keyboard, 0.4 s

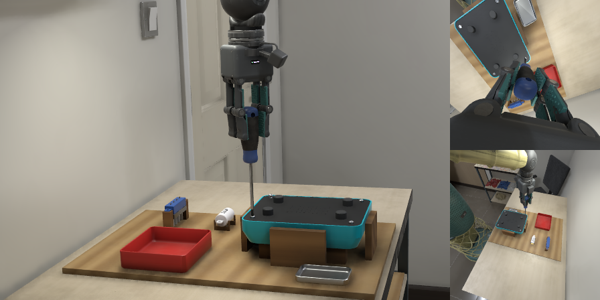R 33 229 1294, -1 100 0, -87 0 -49, 31. Base. Camera 1339, -1 20 98, 100 4 0

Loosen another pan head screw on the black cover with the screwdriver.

> a1 s2 q51 x31
